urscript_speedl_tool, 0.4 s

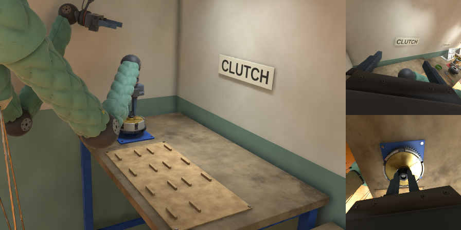R -169 483 1504, 0 100 0, 79 0 61, 21. L -234 118 1560, 98 18 -6, -6 -2 -100, 110. Camera 1416, 1 31 95, 100 -4 0

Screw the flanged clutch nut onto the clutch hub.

speedl(in_tool([0.001, 0.002, 0.000, 0.00, 0.00, 0.30]), a=5) # right
rq_move(164) # right
speedl(in_tool([0.000, 0.000, 0.000, 0.00, 0.00, 0.00]), a=5) # left
rq_move(0) # left
